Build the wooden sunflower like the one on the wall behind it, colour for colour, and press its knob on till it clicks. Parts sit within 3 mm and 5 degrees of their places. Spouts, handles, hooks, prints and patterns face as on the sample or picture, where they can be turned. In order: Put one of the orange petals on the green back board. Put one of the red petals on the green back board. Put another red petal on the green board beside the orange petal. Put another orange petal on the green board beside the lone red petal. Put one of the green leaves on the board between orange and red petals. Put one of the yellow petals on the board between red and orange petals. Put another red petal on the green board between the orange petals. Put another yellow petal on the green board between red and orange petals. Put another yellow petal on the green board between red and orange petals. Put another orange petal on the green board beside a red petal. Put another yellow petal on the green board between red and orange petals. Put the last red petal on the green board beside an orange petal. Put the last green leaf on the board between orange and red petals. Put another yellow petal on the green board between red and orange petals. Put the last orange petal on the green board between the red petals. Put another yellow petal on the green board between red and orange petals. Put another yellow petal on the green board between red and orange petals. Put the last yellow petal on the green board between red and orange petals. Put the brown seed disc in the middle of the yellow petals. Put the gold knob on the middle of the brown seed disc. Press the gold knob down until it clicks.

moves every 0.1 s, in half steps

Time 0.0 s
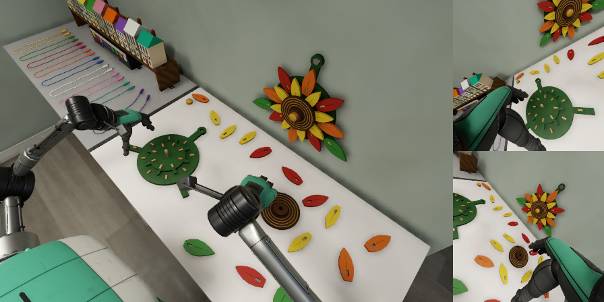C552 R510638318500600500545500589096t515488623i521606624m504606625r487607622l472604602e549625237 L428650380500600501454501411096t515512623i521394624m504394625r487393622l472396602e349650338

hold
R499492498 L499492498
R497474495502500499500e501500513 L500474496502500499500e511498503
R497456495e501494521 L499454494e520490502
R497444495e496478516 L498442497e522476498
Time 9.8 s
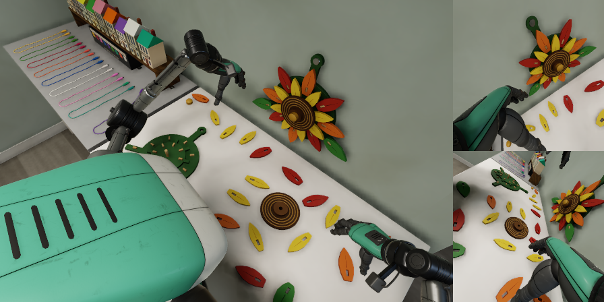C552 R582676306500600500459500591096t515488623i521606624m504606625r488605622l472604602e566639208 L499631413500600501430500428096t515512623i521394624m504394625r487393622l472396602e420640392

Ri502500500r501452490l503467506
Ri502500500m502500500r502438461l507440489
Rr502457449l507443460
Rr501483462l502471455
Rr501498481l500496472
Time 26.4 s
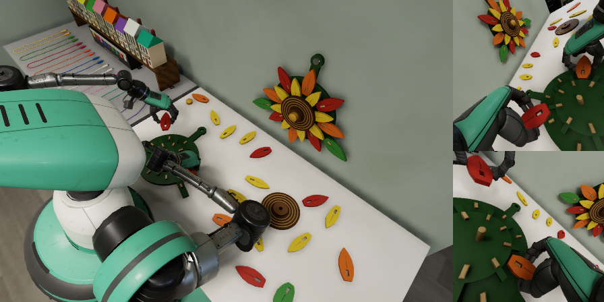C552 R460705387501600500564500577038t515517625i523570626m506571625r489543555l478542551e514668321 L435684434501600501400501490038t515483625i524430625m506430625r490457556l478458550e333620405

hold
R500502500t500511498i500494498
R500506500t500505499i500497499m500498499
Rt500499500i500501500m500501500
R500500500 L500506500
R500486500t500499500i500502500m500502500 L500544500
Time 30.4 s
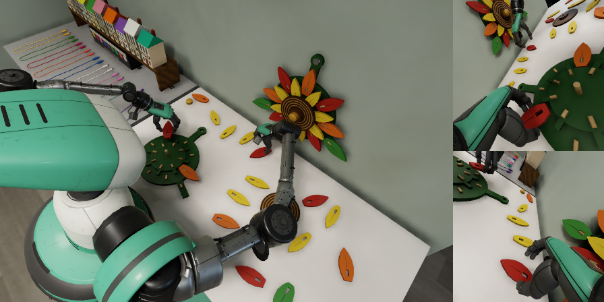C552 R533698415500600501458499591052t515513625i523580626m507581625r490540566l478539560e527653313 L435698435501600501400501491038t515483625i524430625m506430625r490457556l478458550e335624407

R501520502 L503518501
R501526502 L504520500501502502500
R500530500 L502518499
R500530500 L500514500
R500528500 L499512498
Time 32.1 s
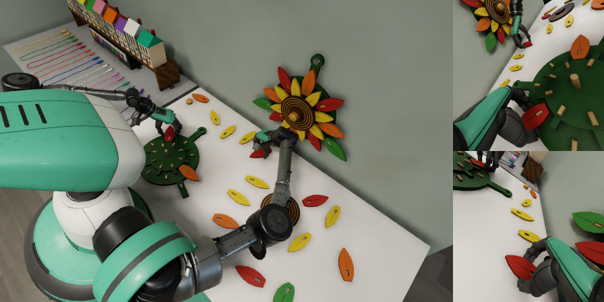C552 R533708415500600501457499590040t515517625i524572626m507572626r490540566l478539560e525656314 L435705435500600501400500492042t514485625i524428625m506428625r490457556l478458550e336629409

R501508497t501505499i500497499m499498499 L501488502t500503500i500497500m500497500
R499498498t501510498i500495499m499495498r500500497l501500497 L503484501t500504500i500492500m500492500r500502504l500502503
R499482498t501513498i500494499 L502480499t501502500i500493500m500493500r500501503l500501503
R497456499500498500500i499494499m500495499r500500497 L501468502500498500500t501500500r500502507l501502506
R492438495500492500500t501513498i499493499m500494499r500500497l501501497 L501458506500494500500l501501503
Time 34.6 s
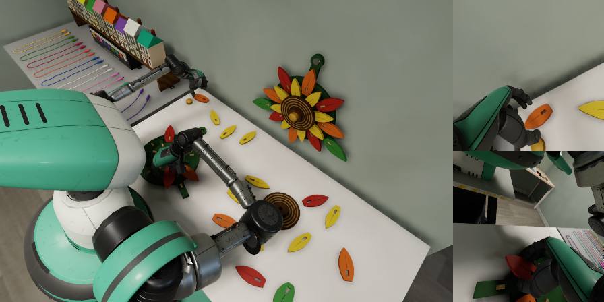C552 R442697377501600501400501497038t515518624i524570626m506571625r489543556l478542550e520661318 L462697497501600499442500418053t515487625i524420625m506420625r490459566l478460559e381658425

R478512490500484500500 L505508516
R490506494 L501502506502494499500
L501500502502498499500
hold
hold
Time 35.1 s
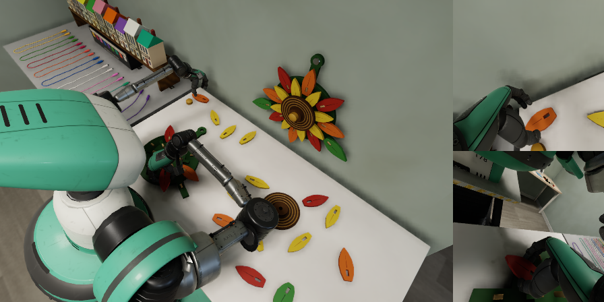C552 R439699376501600501401501489038t515518624i524570626m506571625r489543556l478542550e518662320 L463698499501600500447501415053t515487625i524420625m506420625r490459566l478460559e384658425

hold
L499498498
R500498500
hold
hold
R500504500498498501500 L500504500
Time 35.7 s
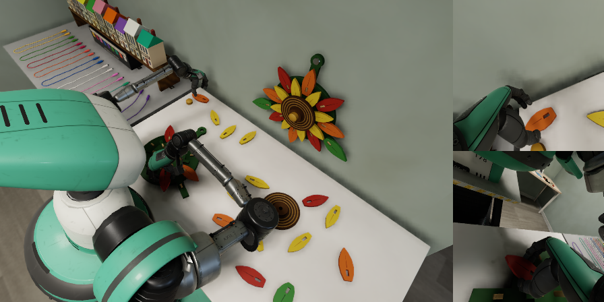C552 R439699376501600501401501490038t515518624i524570626m506571625r489543556l478542550e518662320 L463698499501600500447501415053t515487625i524420625m506420625r490459566l478460559e384658425

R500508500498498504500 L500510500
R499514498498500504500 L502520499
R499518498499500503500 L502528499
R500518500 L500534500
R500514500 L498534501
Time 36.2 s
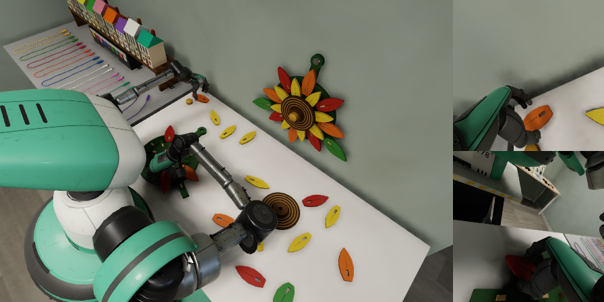C552 R439703376498600500401498489036t515519624i524569625m506570625r489543556l478542550e517664319 L463705499501600500447501415053t515487625i524420625m506420625r490459566l478460559e384660424

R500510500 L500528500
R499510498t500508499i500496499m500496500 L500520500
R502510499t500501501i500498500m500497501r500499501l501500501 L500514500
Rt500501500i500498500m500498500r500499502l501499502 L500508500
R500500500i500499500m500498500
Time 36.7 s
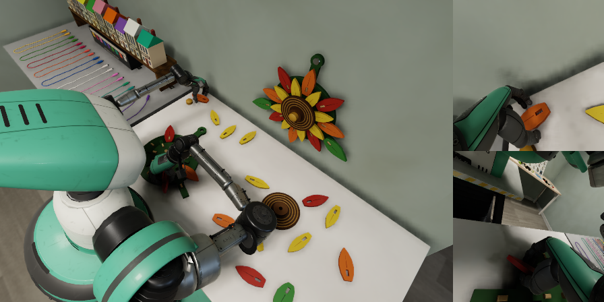C552 R439705375498600500401498489019t516529623i523563625m506564624r490542557l478541552e517665319 L463708499501600500447501415053t515487625i524420625m506420625r490459566l478460559e385662423

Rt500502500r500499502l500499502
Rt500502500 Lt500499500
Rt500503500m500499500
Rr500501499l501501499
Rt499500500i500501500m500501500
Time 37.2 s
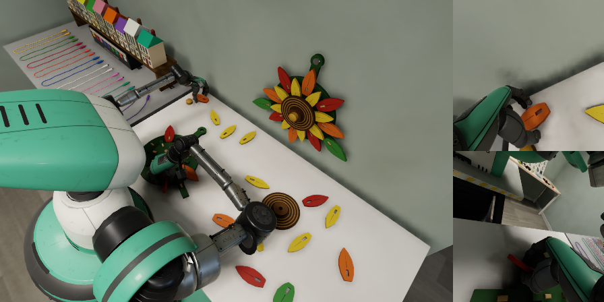C552 R439705375498600500401498489015t516532623i523563624m506563624r490542558l478541553e517665319 L463708499501600500447501415053t515487625i524420625m506420625r490459566l478460559e385662423

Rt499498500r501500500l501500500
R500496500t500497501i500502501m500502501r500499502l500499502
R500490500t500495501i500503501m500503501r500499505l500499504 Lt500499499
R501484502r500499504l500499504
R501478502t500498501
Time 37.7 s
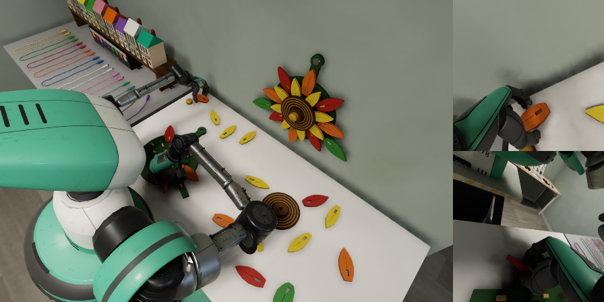C552 R439702376498600500401498489024t515527624i523566625m506566625r490541562l478540557e517665319 L463709499501600500447501415053t515487624i524420625m506420625r490459566l478460559e385662423

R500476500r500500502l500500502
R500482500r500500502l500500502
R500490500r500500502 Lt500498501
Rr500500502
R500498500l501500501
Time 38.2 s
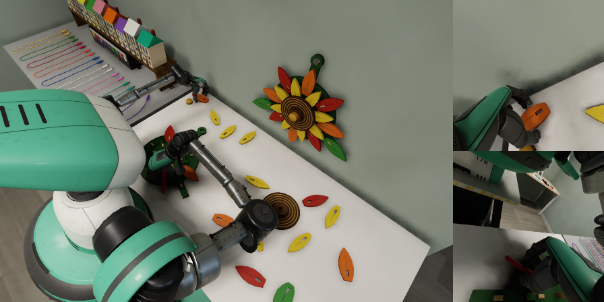C552 R439699375498600500401498489024t515527625i523566625m506567625r490541565l478540559e518663320 L463708499501600500447501415052t515487624i524420625m506419625r490459566l478460559e385662423

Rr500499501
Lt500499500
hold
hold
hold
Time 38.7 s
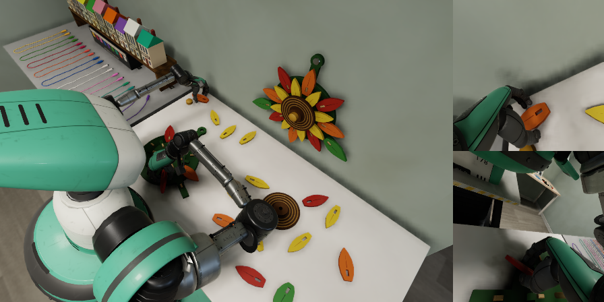C552 R439699375498600500401498489024t515527625i523566625m506567625r490540566l479540559e518663320 L463708499501600500447501415052t515487624i524420625m506419625r490459566l478460559e385662423

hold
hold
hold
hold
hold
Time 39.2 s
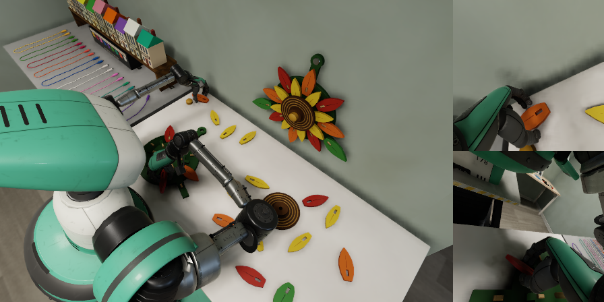C552 R439699375498600500401498489024t515527625i523566625m506567625r490540566l479540559e518663320 L463708499501600500447501415052t515487624i524420625m506419625r490459566l478460559e385662423

hold
hold
R501502502t500495500i500505500m500505500
R501506502t500489500i500511500m500511500
R500508500t500488500i500512500m500512500
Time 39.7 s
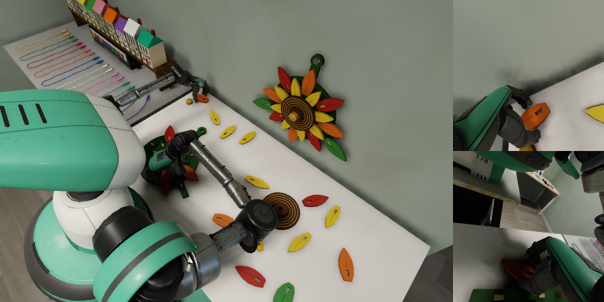C552 R439700376498600500401498489039t515520625i523574625m506574625r490540566l479540559e518663320 L463708499501600500447501415052t515487624i524420625m506419625r490459566l478460559e385662423

R500508500
R500508500
R500508500
R500508500 Lt500500499
R501506502
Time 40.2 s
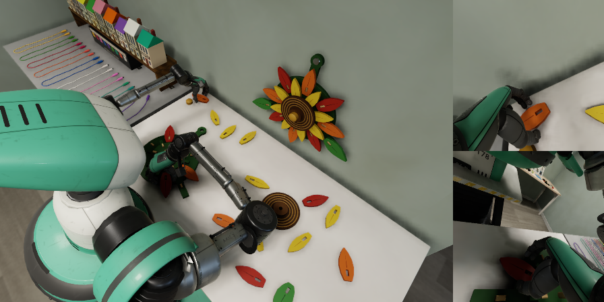C552 R439702375498600500401498489050t515514625i523579625m506580625r490540566l479540559e517664319 L463709499501600500447501415052t515487624i524420625m506420625r490459566l478460559e385662423

R501506502
R498506501 Lt500499500
R497506499 Lt500499501
R500504500
hold
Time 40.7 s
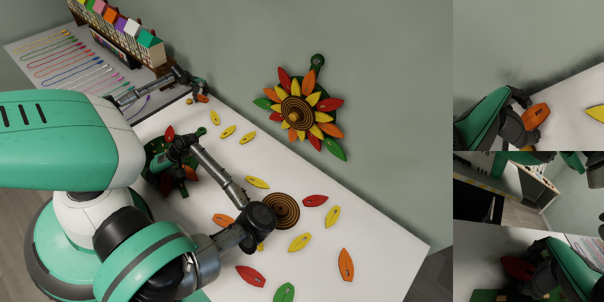C552 R439703376498600500401498489050t515514625i523579625m506580625r490540566l479540559e517665319 L463708499501600500447501415052t515487624i524420625m506419625r490459566l478460559e385662423

R500502500
hold
R500500500
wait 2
R501500497504500500500
R500502496510500501500
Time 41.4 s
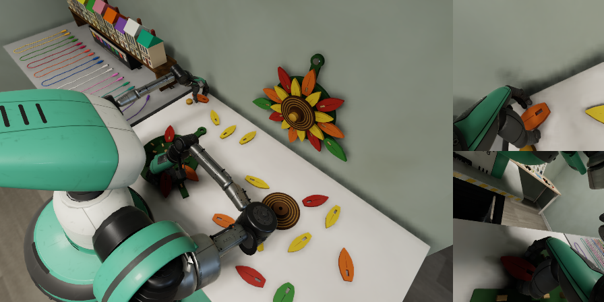C552 R439704375498600502401499489050t515514625i523579625m506580625r490540566l479540559e517665319 L463708499501600500447501415052t515487624i524420625m506419625r490459566l478460559e385662423

R502504492518500503500
R503506489523502503500
R503508489524502502500
R501508490522500501500
R500506493515500502500
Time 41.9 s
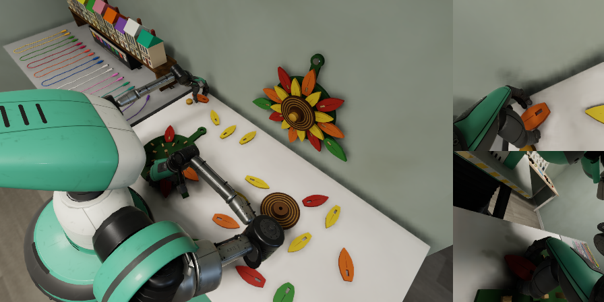C552 R439705373497598521401499489050t515514625i523579625m506580625r490540566l479540559e521668310 L463708499501600500447501415052t515487624i524420625m506419625r490459566l478460559e385662423

R501504497510500501500
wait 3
Lt500501500
hold
hold
Rt500507500i500495500m500494500 L499506498t500495500i500506500m500506500
Rt500513500i500489500m500489500 Lt500489500i500511500m500511500
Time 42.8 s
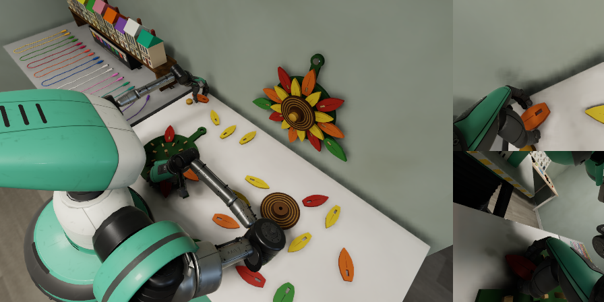C552 R440706373496597524401499489044t515518625i523576625m506576625r490540566l479540559e522668308 L463708499501600500447501415048t515486624i524423625m506423625r490459566l478460559e385662423

Ri500488500m500488500 Lt500488500i500512500m500512500
Rt500503499i500500499m500500499 Lt500488500i500505500m500505500
Rt501509497i500500499m500500498r500500498l500500498 L501508502t500498499i500500499m500500499
Rt501513497i499499499m500499498r500500497 L501506502t501493498i499502499m500502498r500500498l501500499
R498498501497500499500t501511498m500496499r500500497l501500497 L501496502t501489498i499505499m500505498r500500497l501500497
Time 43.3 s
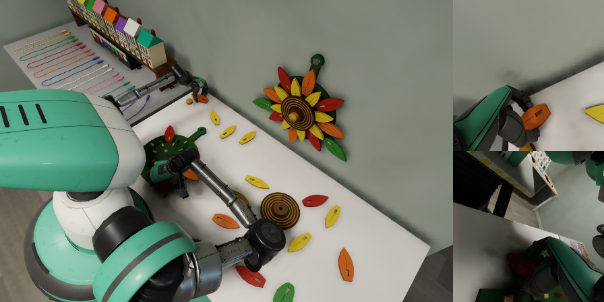C552 R440706373496597524401499489039t515521624i523575625m506575625r490540564l479540558e522668308 L463709499501600500447500415040t515483624i524429625m506429625r490459565l479460559e385662423

R498492501496500500500t500510498i499494499m500494499r500500497 L500480500t501486498
R499488503493500500500r500500497l501500498 L499458498502504499500i499506499m500505499r500500497l501500498
R499488503489500497500r500500497l500500498 L495444491500508500500m500506499r500500497l500500498
R500488504485500498500r500500497l500500498e494484525 L484446470500520500500l500500498e458480504
R499490505483500499500e491484528 L474458448500534500500r500500497l500500498
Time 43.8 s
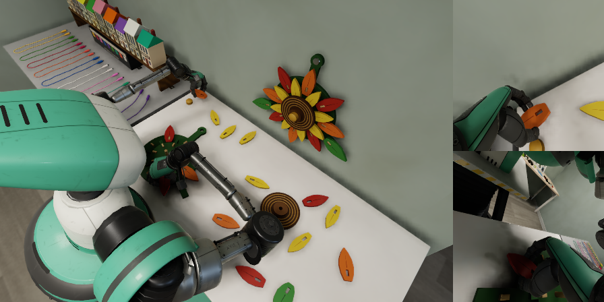C552 R440703374497599514401499489038t515521624i523574625m506575625r491540559l479540554e521666312 L461698495501600501439501421038t515482624i523428625m506429625r490459561l479460555e381659424

R498490508480500498500t501511498r500501497l500501498 L460476424500540500500
R496492509480500498500 L453490405497540499500r500500497l500499498
R499492510485502498500 L448496393497540499500
R501494506489502497500r499501499l500501498 L447498392498542501500
R499496503493500500500 L450498400498542501500r499499498l500499498
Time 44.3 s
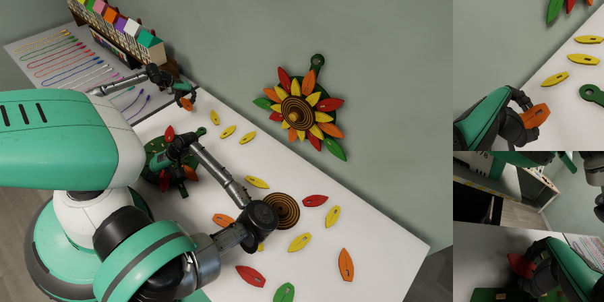C552 R439701376499600501400499490038t515521624i523574625m506575625r490541557l479541552e518664319 L450695473501600502417502445038t515482624i523429625m506429625r491460558l479459553e355653419

L456498410497540499500
R500500500r500502499 L466500432497536499500
R501500502499500498500 L477500453497530499500r500498499
L487500475498520501500
R500500500500500500500 L494500490498510501500
